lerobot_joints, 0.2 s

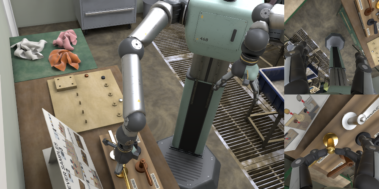R joints 88 15 -121 49 -71 19 -50, 639 -238 103, -10 -7 -99, -99 6 9, 16, tips 0 -19 128, 23 78 145, 0 15 130, -23 78 145. L joints 129 33 -96 125 -84 35 -88, 394 117 427, 0 0 -100, 0 -100 0, 126, tips 0 76 145, 23 -74 147, 0 -74 147, -23 -74 147. Torso joints 878. Base. Camera 1307 -10 1160, -71 -18 -68, -31 95 6
{"right_j1.pos": 88.1, "right_j2.pos": 14.9, "right_j3.pos": -121.1, "right_j4.pos": 48.9, "right_j5.pos": -71.3, "right_j6.pos": 18.7, "right_j7.pos": -50.0, "right_grip.pos": 13, "right_thumb_x.pos": 0.0, "right_thumb_y.pos": -19.1, "right_thumb_z.pos": 128.0, "right_index_x.pos": 23.0, "right_index_y.pos": 77.6, "right_index_z.pos": 144.7, "right_middle_x.pos": 0.0, "right_middle_y.pos": 15.0, "right_middle_z.pos": 129.6, "right_ring_x.pos": -23.0, "right_ring_y.pos": 78.1, "right_ring_z.pos": 145.2, "left_j1.pos": 128.5, "left_j2.pos": 33.1, "left_j3.pos": -96.0, "left_j4.pos": 125.1, "left_j5.pos": -83.7, "left_j6.pos": 35.0, "left_j7.pos": -87.7, "left_grip.pos": 100, "left_thumb_x.pos": 0.0, "left_thumb_y.pos": 75.7, "left_thumb_z.pos": 144.9, "left_index_x.pos": 23.0, "left_index_y.pos": -74.1, "left_index_z.pos": 146.5, "left_middle_x.pos": 0.0, "left_middle_y.pos": -74.1, "left_middle_z.pos": 146.5, "left_ring_x.pos": -23.0, "left_ring_y.pos": -74.1, "left_ring_z.pos": 146.5, "t1.pos": 878.4, "forward.pos": 0.0, "left.pos": 0.0, "turn_left.pos": 0.0}

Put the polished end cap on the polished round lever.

{"right_j1.pos": 87.8, "right_j2.pos": 14.8, "right_j3.pos": -121.3, "right_j4.pos": 48.6, "right_j5.pos": -71.1, "right_j6.pos": 18.8, "right_j7.pos": -50.1, "right_grip.pos": 13, "right_thumb_x.pos": 0.0, "right_thumb_y.pos": -20.1, "right_thumb_z.pos": 127.9, "right_index_x.pos": 23.0, "right_index_y.pos": 78.2, "right_index_z.pos": 144.5, "right_middle_x.pos": 0.0, "right_middle_y.pos": 15.0, "right_middle_z.pos": 129.6, "right_ring_x.pos": -23.0, "right_ring_y.pos": 78.0, "right_ring_z.pos": 145.3, "left_j1.pos": 128.6, "left_j2.pos": 33.1, "left_j3.pos": -96.0, "left_j4.pos": 125.1, "left_j5.pos": -83.7, "left_j6.pos": 35.1, "left_j7.pos": -87.7, "left_grip.pos": 100, "left_thumb_x.pos": 0.0, "left_thumb_y.pos": 75.7, "left_thumb_z.pos": 144.9, "left_index_x.pos": 23.0, "left_index_y.pos": -74.1, "left_index_z.pos": 146.5, "left_middle_x.pos": 0.0, "left_middle_y.pos": -74.1, "left_middle_z.pos": 146.5, "left_ring_x.pos": -23.0, "left_ring_y.pos": -74.1, "left_ring_z.pos": 146.5, "t1.pos": 878.3, "forward.pos": -0.1, "left.pos": 0.0, "turn_left.pos": 0.0}
